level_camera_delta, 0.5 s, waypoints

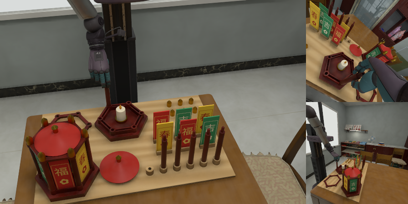R -190 791 1030, 0 100 0, 19 -1 -98, 15, tips 14 29 125, 24 61 126, 6 56 126, -10 42 60, -21 40 55. Base. Camera 1756, 0 65 76, 100 0 0

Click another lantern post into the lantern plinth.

R526395466500500500526t501490500i500514500m500519500r500500504l500499504
